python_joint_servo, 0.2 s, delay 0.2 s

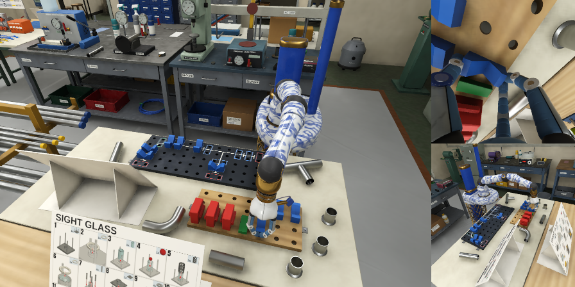R joints -9 71 -36 38 36 69 -13, 747 -22 47, 16 -1 -99, 99 1 16, 48, tips 0 -79 146, 7 4 147, -7 5 146. Torso joints 537. Base. Camera 1293 -19 818, -77 -21 -60, -26 97 -1
arm.servo_j([-0.162, 1.231, -0.633, 0.664, 0.631, 1.199, -0.233])
arm.gripper.move(0.048)
arm.move_thumb(0.000, -0.079, 0.146)
arm.move_index(0.007, 0.004, 0.147)
arm.move_middle(-0.007, 0.005, 0.146)
torso.move(0.537)
base.move(0.000, 0.000, 0.000)

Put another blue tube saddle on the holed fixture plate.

arm.servo_j([-0.159, 1.205, -0.635, 0.649, 0.621, 1.233, -0.225])
arm.gripper.move(0.033)
arm.move_thumb(0.000, -0.063, 0.150)
arm.move_index(0.002, -0.007, 0.141)
arm.move_middle(-0.003, -0.008, 0.140)
